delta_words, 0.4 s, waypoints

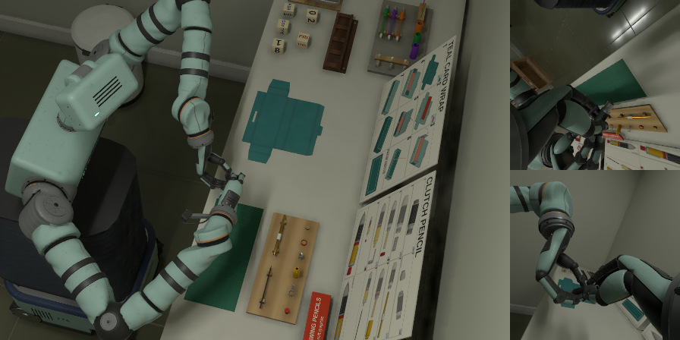R -24 1609 981, -3 69 72, 54 -59 60, 8, tips 13 28 105, 17 49 106, 3 49 105. L -30 1627 1000, 83 43 -37, 56 -64 52, 9, tips 14 -26 105, 16 -49 105, 4 -48 105. Base. Camera 1777, 2 84 54, 100 -2 0

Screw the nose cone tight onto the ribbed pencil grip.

R left 1 up 1 cw 12 tipleft 11 close 8t501509498i499493498m500497498 L up 1 tipaway 0 close 9t499479492i500513495m500508496 B500500500
